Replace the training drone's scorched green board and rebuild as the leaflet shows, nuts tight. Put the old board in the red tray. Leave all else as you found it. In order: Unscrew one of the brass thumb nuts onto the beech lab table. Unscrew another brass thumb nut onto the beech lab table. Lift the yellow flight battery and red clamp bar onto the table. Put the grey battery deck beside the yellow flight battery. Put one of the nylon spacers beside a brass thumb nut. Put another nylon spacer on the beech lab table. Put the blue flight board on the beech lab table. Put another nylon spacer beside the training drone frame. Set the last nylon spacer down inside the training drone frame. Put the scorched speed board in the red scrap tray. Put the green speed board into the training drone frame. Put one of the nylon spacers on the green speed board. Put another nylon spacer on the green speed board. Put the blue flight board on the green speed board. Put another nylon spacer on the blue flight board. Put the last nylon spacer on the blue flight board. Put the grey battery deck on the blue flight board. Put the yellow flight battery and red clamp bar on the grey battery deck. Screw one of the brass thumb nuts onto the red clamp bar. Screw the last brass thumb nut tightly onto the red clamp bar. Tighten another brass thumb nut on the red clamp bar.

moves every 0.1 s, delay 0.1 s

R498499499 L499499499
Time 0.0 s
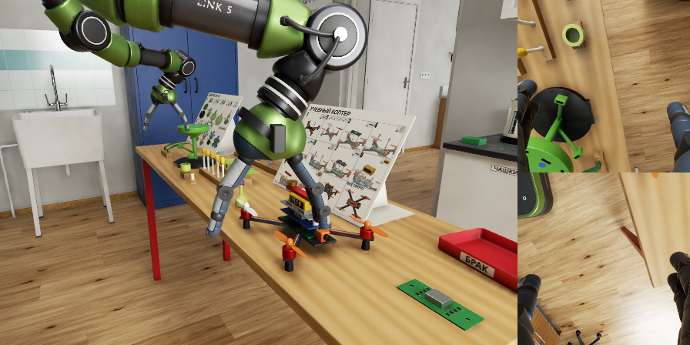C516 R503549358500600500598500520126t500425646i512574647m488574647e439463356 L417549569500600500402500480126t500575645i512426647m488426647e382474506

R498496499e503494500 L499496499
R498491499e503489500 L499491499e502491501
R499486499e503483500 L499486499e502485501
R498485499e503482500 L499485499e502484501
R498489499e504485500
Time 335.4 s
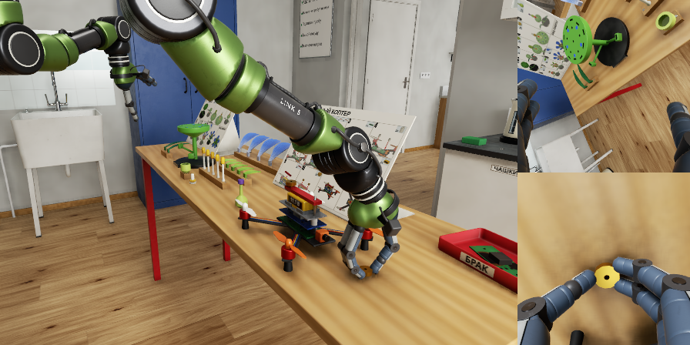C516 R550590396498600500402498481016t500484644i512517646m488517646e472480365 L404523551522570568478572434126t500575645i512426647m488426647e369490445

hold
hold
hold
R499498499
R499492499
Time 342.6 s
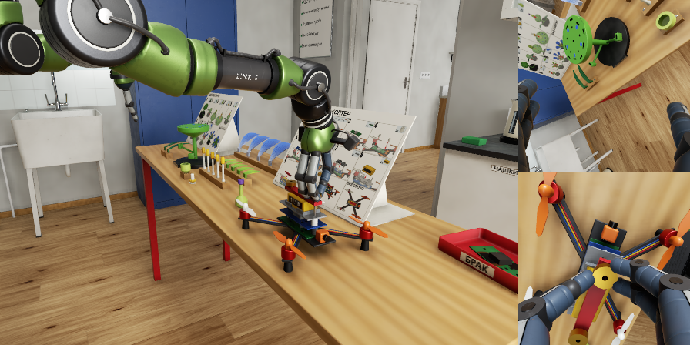C516 R530562423498600498433497426015t500483645i512515646m488515646e451488361 L404523551522570568478572434126t500575645i512426647m488426647e369490445

R500500499
hold
hold
hold
R499492498t500506498i500496499m500496499
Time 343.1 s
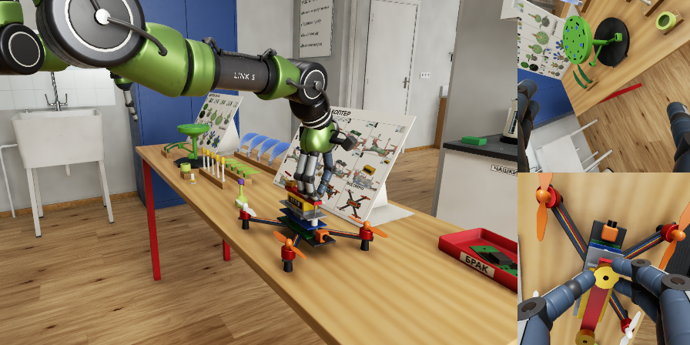C516 R530562424498600499430498429015t500484645i512516646m488516646e450488361 L404523551522570568478572434126t500575645i512426647m488426647e369490445

R499486498500499500500t500501500i500499500m500499500
R499484499500489500500t500499500i500501500m500501500
R500485500500477500500t500498500i500502500m500502500
R499492499500459500500t500496500i500503500m500504500
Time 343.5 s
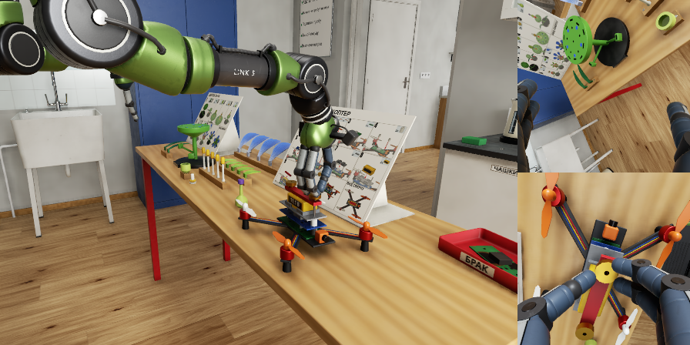C516 R530559423499600499433498426016t500483645i512517646m488517647e450488360 L404523551522570568478572434126t500575645i512426647m488426647e369490445

R499497500500445500500t500496500
R499499500501433500500i500502501
R500499501501426500500
R500498501502422500500
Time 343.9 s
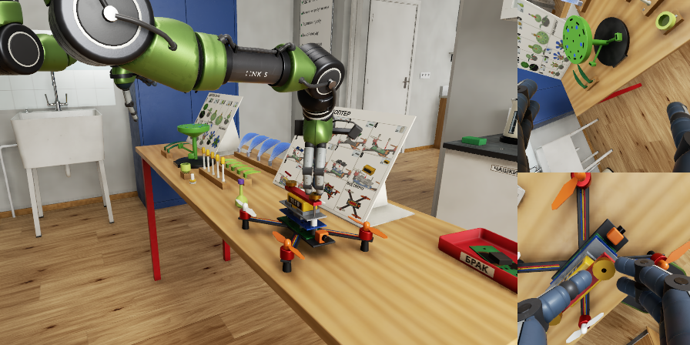C516 R529558423499600497481496402024t500479645i512520646m488520647e453487361 L404523551522570568478572434126t500575645i512426647m488426647e369490445

R500498501501420501500t500499501i500501500
R499498500500419500500
R498498500498419499500
R497498499497419497500
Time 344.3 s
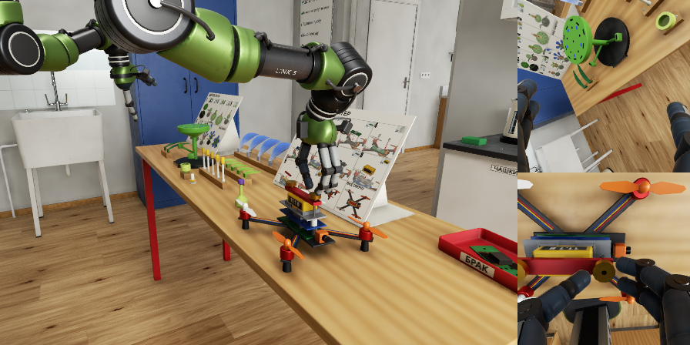C516 R529558423503600497559496420026t500478646i512521647m488520647e464483367 L404523551522570568478572434126t500575645i512426647m488426647e369490445

R497498499497420496500
R497499498498420496500
R498499498498420497500
R498499497499419498500
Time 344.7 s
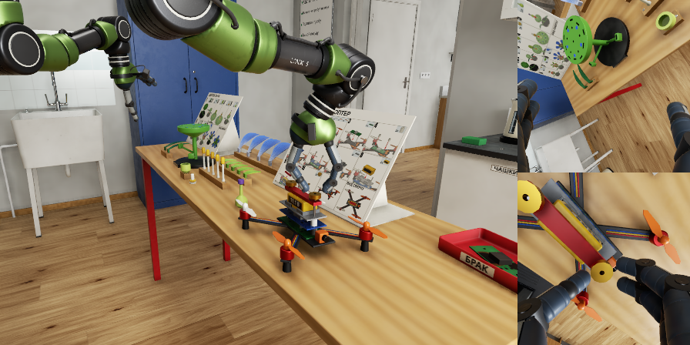C516 R529558423510600500599490490026t500478646i512521647m488521647e472478374 L404523551522570568478572434126t500575645i512426647m488426647e369490445

R499498497499419499500
R499499497499419500500
R500499498498420500500
R500499498497420501500
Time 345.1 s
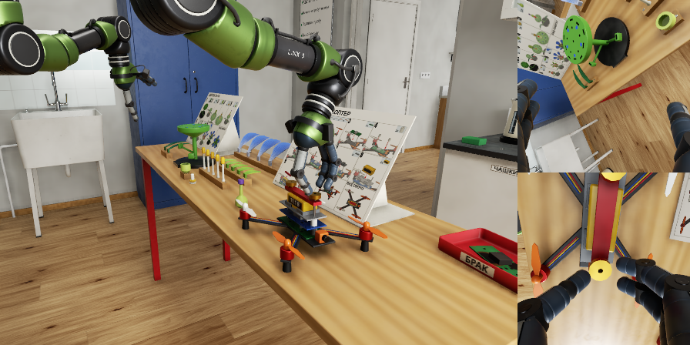C516 R529558423508599508573488567026t500478646i512521647m488521647e472476378 L404523551522570568478572434126t500575645i512426647m488426647e369490445

R500499498496420501500
R500499499494419500500
R500499499493419499500
R500498499493419498500
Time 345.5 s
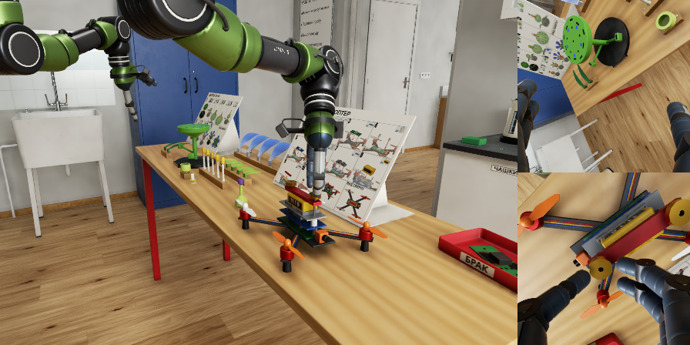C516 R530558423500600509500491600026t500478646i512521647m488521647e468477380 L404523551522570568478572434126t500575645i512426647m488426647e369490445

R499498499494420497500
R500499499496420497500
R500499499498420497500
R500499499500419498500
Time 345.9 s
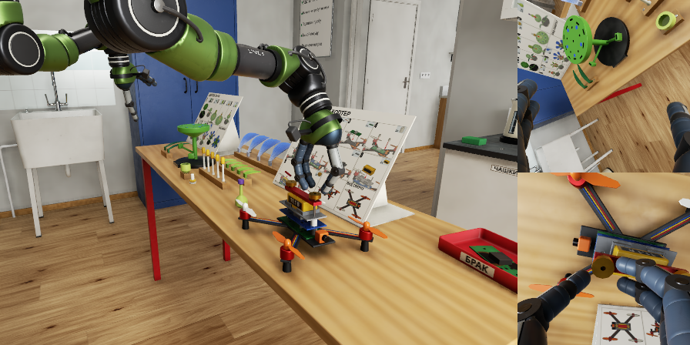C516 R530558423497600502426497567026t500478646i512521647m488521647e459482375 L404523551522570568478572434126t500575645i512426647m488426647e369490445

R500499499501420499500
R500499500501423499500
R501499500502427498500
R502498501502439498500
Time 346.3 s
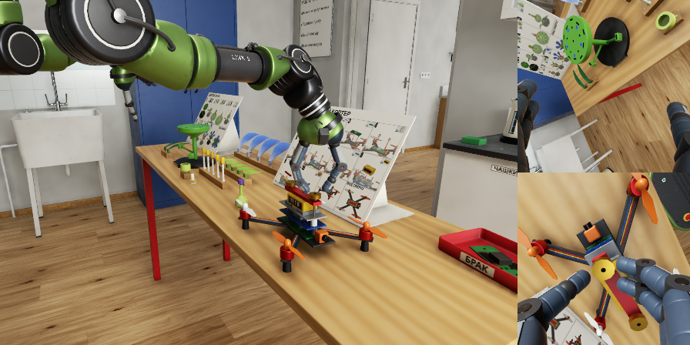C516 R529558423496600498402496482026t500478646i512521647m488521647e450487364 L404523551522570568478572434126t500575645i512426647m488426647e369490445

R502498500502459498500
R502498501502478498500
hold
hold
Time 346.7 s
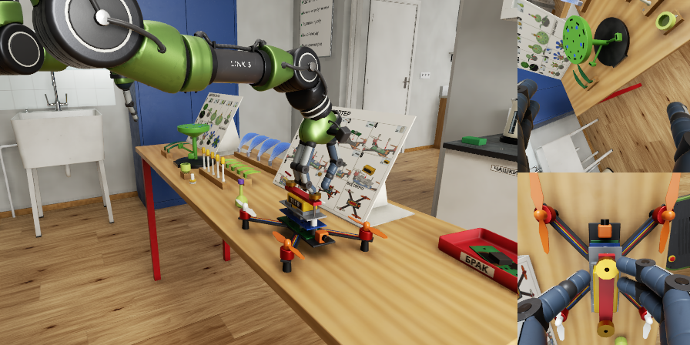C516 R530557423498600498414498450026t500478646i512521647m488521647e449488362 L404523551522570568478572434126t500575645i512426647m488426647e369490445

hold
R499499499
hold
R499499498t500506500i500492500m500495500
R497499497i500490500
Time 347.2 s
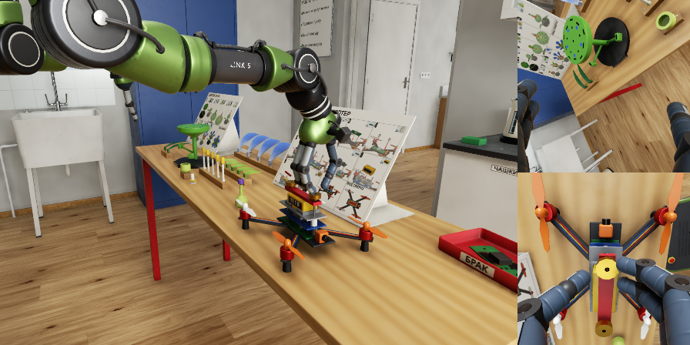C516 R530557423498600499414498448026t500478646i512521647m488520647e449488361 L404523551522570568478572434126t500575645i512426647m488426647e369490445

R497499497t500506500i500495500m500495500
Rt500506500i500495500m500495500
Rm500495500
R499499499t500503499i500497499m500498499
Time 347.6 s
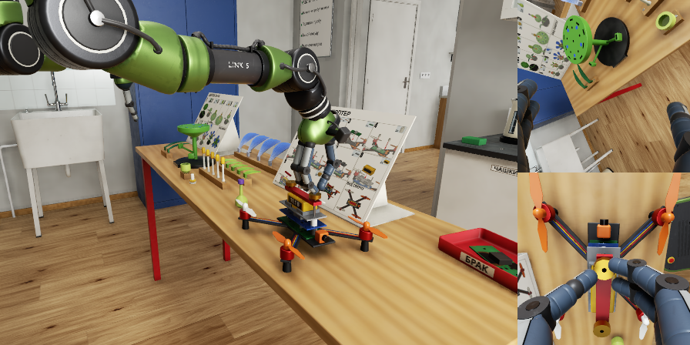C516 R529557423498600499414498448010t500486646i512513647m488514647e448488361 L404523551522570568478572434126t500575645i512426647m488426647e369490445

Ri500499500m500497500
Rt500501500
R499501499
R499505499
R499507499500503500500
R500506499501507500500
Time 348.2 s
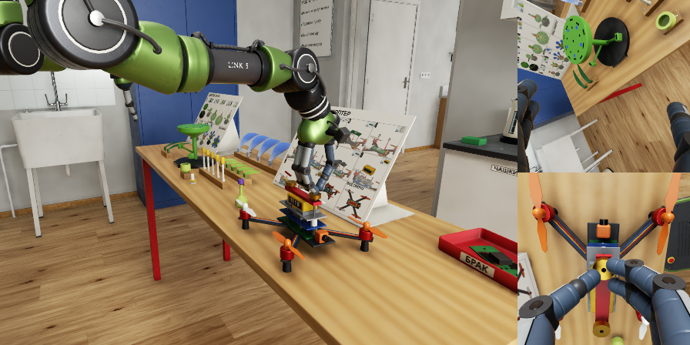C516 R529558423498600499414498448005t500488646i512511647m488511647e448488361 L404523551522570568478572434126t500575645i512426647m488426647e369490445

R500503499500518501500
R499503498500535501500
R499503498500551501500
R499503497500565500500
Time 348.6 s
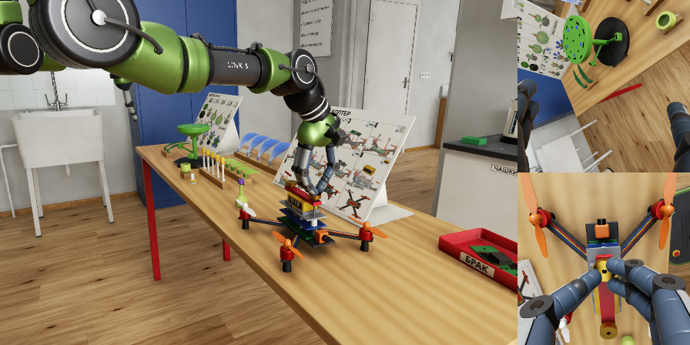C516 R529559423498600500408498461004t500489645i512511647m488510647e449488362 L404523551522570568478572434126t500575645i512426647m488426647e369490445

R499503496500574500500
R499503496499580500500t500499500
R499503496499582500500
R498503496499583500500
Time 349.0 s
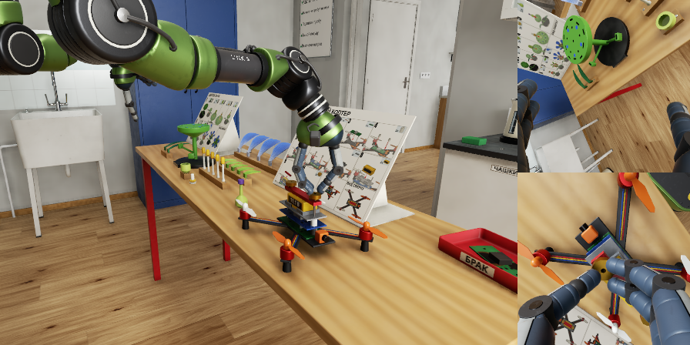C516 R529558423497600502404497529005t500488645i512511647m488510647e453486368 L404523551522570568478572434126t500575645i512426647m488426647e369490445

R498503496500583501500
R498503496501583502500
R497503496502583502500t500500501
R497503497502583502500
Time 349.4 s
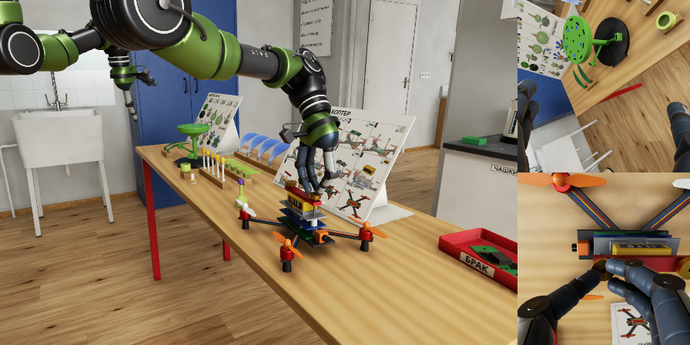C516 R529559423500600505459495591005t500488645i512511647m488510647e462481377 L404523551522570568478572434126t500575645i512426647m488426647e369490445

R496503497501583502500
R496503498501583502500
R496503499501582502500t500499502
R497503500500582501500t500499502
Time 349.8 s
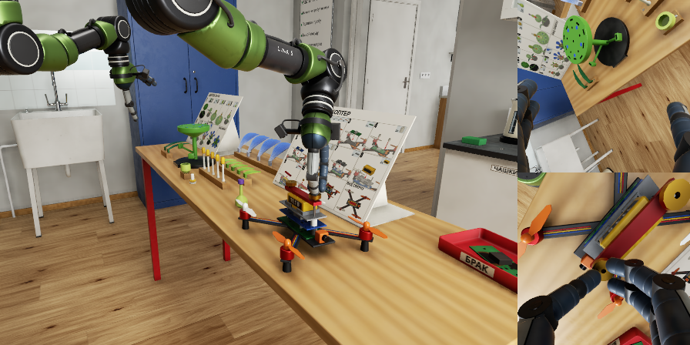C516 R529559422505600506542493591005t500489645i512511647m488510647e471475381 L404523551522570568478572434126t500575645i512426647m488426647e369490445

R497503500500583502500
R498504500500583503500
R498504500501583503500
R499504500501583504500t500498501
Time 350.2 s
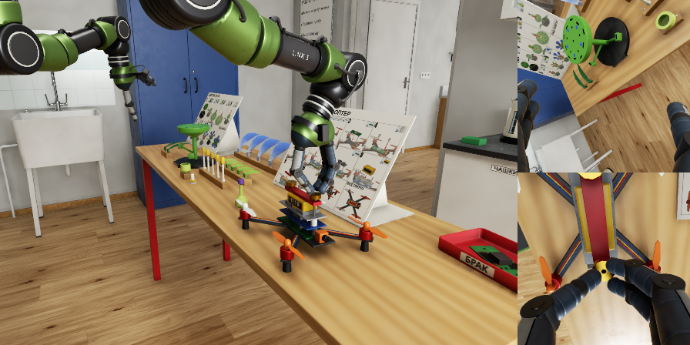C516 R529558423507600500598493519004t500489646i512511647m488510647e475475377 L404523551522570568478572434126t500575645i512426647m488426647e369490445

R499504500502583504500
R500504499503583504500
R499504499503583503500t500497501
R499503499503583501500
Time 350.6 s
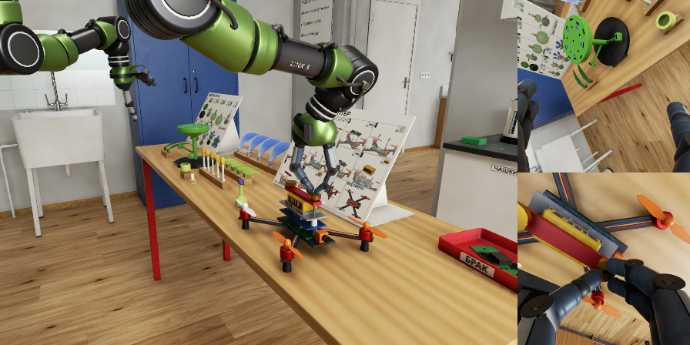C516 R529559423504600497585495447004t500490645i512511647m488510647e471479372 L404523551522570568478572434126t500575645i512426647m488426647e369490445

R499503499502583501500
R499503499502583500500
R499503499501582500500t500496502
R499503499501578499500
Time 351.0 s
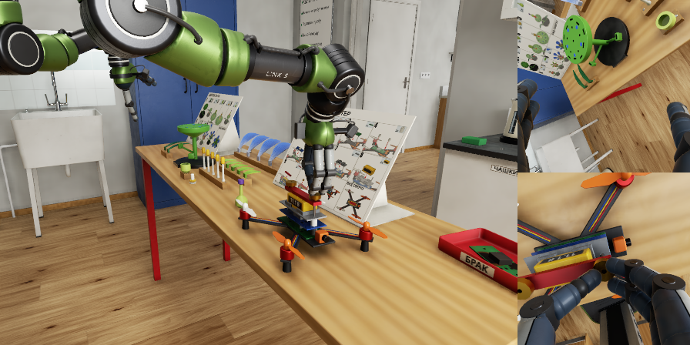C516 R529559423499600496516497401004t500489645i512511647m488510647e459485364 L404523551522570568478572434126t500575645i512426647m488426647e369490445

R500503499501574499500
R500503499502559498500t500497501
R500503500502539498500
hold
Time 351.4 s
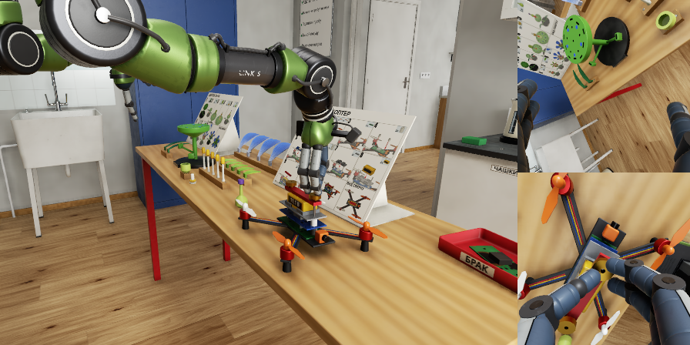C516 R529559423497600498442497418005t500488646i512511647m488510647e451488361 L404523551522570568478572434126t500575645i512426647m488426647e369490445

R500503499
hold
hold
hold
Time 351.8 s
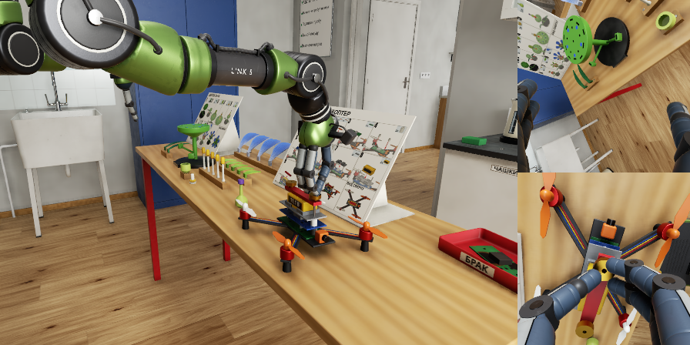C516 R529559423499600500429499429005t500489645i512511647m488510647e449488360 L404523551522570568478572434126t500575645i512426647m488426647e369490445

R500499498
R500495498500497501500i500499500
R500494498500483501500
R499495499500467500500t500499500
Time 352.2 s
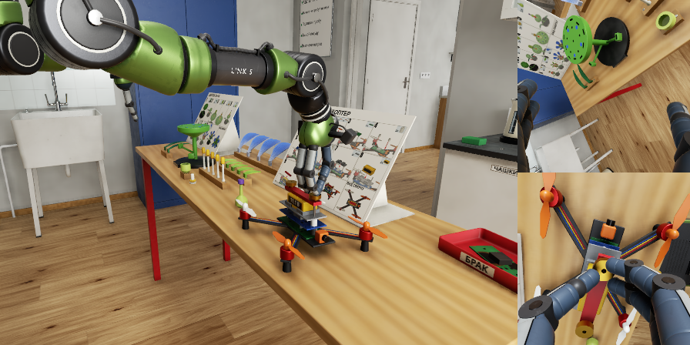C516 R529558423498600499430498429007t500486646i512511647m488510647e449488360 L404523551522570568478572434126t500575645i512426647m488426647e369490445

R499496499500448500500t500502499
R498498500500436500500
R499498500501426500500
R499498501501420500500i500501500
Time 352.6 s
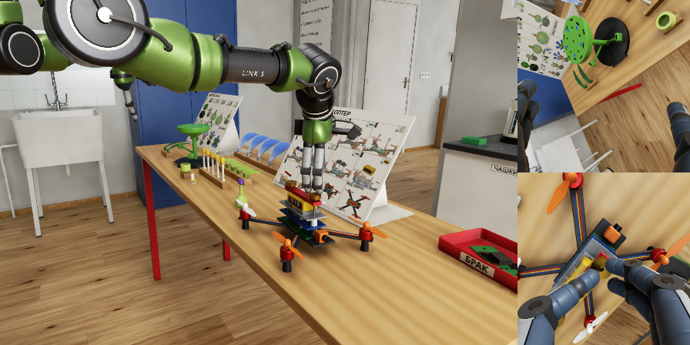C516 R528558422498600497473496404006t500488646i512510647m488510647e452487361 L404523551522570568478572434126t500575645i512426647m488426647e369490445

R500499501501417500500
R499498501500415500500
R499498500498415499500
R497498500497414497500
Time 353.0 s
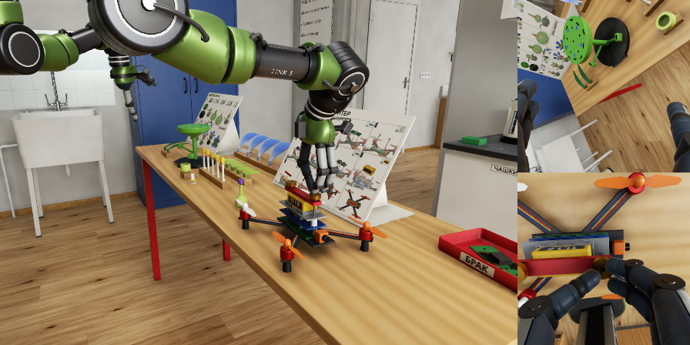C516 R529558423503600496555496416006t500488646i512511647m488510647e463484366 L404523551522570568478572434126t500575645i512426647m488426647e369490445

R497498499497415495500
R497499498497415495500
R497499497498415495500
R498499497499415496500
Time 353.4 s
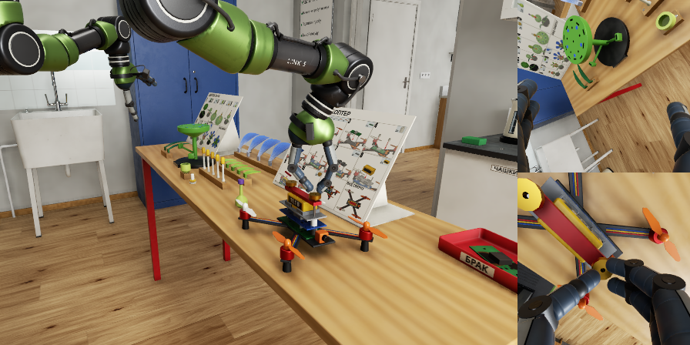C516 R529558423511599500599489489006t500488646i512511647m488510647e470479373 L404523551522570568478572434126t500575645i512426647m488426647e369490445

R498499497499415498500
R499499497498415500500
R500499497497415501500
R500499498496414502500
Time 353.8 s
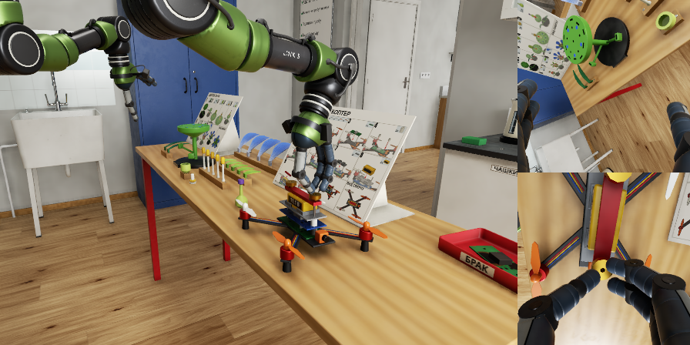C516 R529558422510599510571486569006t500488646i512511647m488510647e470478377 L404523551522570568478572434126t500575645i512426647m488426647e369490445

R500498498494414501500
R500498499492414500500
R500499499491415498500
R500499499492415497500
